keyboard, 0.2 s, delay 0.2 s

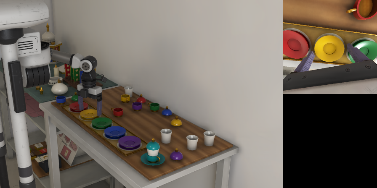R -231 748 1683, 0 100 0, 83 0 -56, 99. Base. Camera 1555, 0 37 93, 100 -1 0

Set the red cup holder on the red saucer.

> d35 r11 w4 e14 x37
